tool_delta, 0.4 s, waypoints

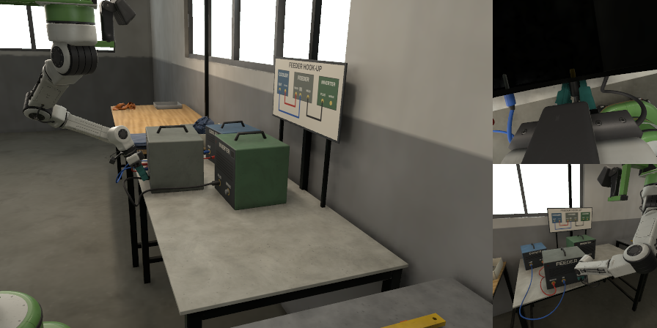R -450 593 1686, 43 90 12, 28 0 -96, 20. Base. Camera 655, 1 29 96, 100 -3 0

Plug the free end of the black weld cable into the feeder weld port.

R500501500500501500480 B500500500
